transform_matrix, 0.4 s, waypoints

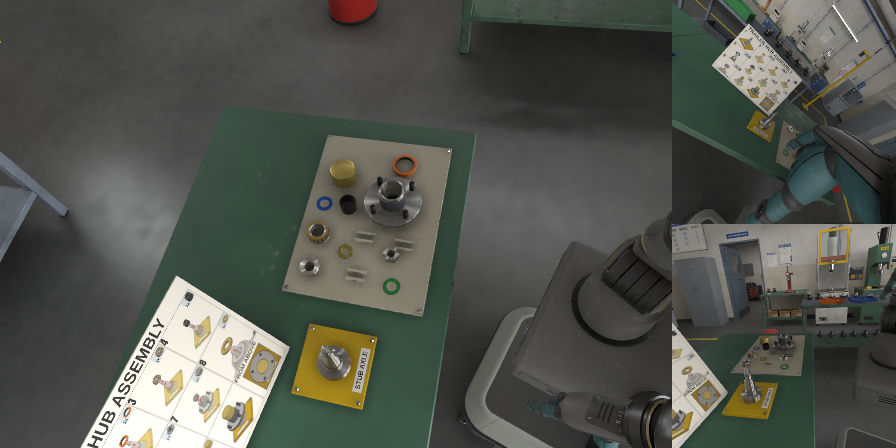R 92 307 321, 0 0 -100, 100 0 0, 61, tips 13 -11 103, 13 89 104, 5 36 65. Base. Camera 201 484 1059, 35 -33 -88, -84 -52 -14
matrix: 0.000 1.000 0.002 0.092 1.000 0.000 -0.002 0.307 -0.002 0.002 -1.000 0.321; gripper: 0.061; thumb: 0.013 -0.011 0.103; index: 0.013 0.089 0.104; middle: 0.005 0.036 0.065
base: 0.000 0.000 0.000

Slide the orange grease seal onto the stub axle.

matrix: -0.068 0.887 -0.456 0.215 0.997 0.071 -0.009 0.315 0.025 -0.455 -0.890 0.244; thumb: 0.013 -0.010 0.103; index: 0.014 0.089 0.104; middle: 0.005 0.036 0.063
